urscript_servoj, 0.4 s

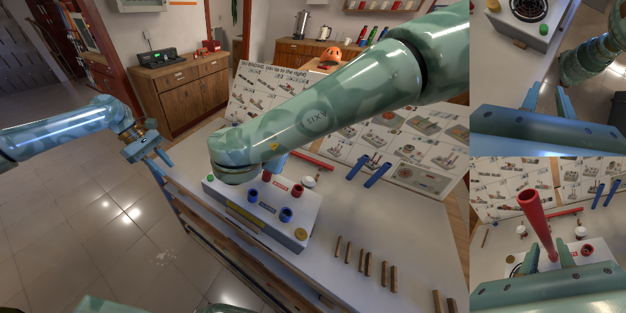R joints 131 -3 -117 112 -142 111 -79, 478 -26 207, 72 -33 -60, -42 -91 0, 34. L joints 81 68 -77 98 144 -95 -48, 452 295 111, -12 -53 -84, -98 21 0, 32. Torso joints 313. Base. Camera 157 15 493, 71 12 -70, 17 -98 0
servoj([2.2839, -0.0486, -2.0378, 1.9615, -2.4835, 1.9321, -1.3707]) # right
rq_move(177) # right
servoj([1.4213, 1.1855, -1.3421, 1.7063, 2.5181, -1.6630, -0.8310]) # left
rq_move(182) # left
set_torso([0.313])
set_base([0.000, 0.000, 0.0000])

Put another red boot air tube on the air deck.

servoj([2.4612, 0.0027, -1.9055, 1.9344, -2.3339, 1.9861, -1.5529]) # right
